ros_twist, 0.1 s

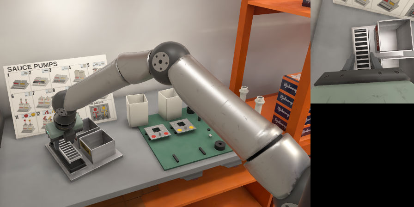R 662 400 873, 40 13 -91, 30 -95 0, 46. Camera -176 382 1458, 81 -32 -48, -37 -93 -1

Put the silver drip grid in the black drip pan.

twist: {linear: {x: -0.001, y: 0.000, z: -0.053}, angular: {x: 0.00, y: 0.00, z: 0.00}}
gripper: {position: 0.037}
